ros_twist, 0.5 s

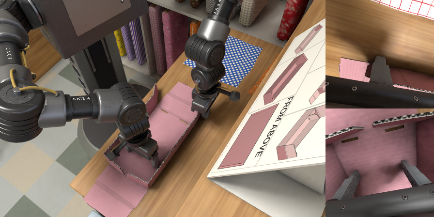R 505 -160 15, 0 0 -100, -96 -28 0, 90. L 525 92 25, 1 0 -100, 32 -95 0, 0. Base. Camera 908 -316 887, -48 30 -83, 63 78 -8

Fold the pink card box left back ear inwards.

right_twist: {linear: {x: 0.000, y: 0.000, z: 0.000}, angular: {x: 0.00, y: 0.00, z: 0.00}}
right_gripper: {position: 0.090}
left_twist: {linear: {x: -0.064, y: -0.031, z: 0.001}, angular: {x: 0.00, y: 0.00, z: 0.00}}
left_gripper: {position: 0.000}
cmd_vel: {linear: {x: 0.000, y: 0.000}, angular: {z: 0.000}}
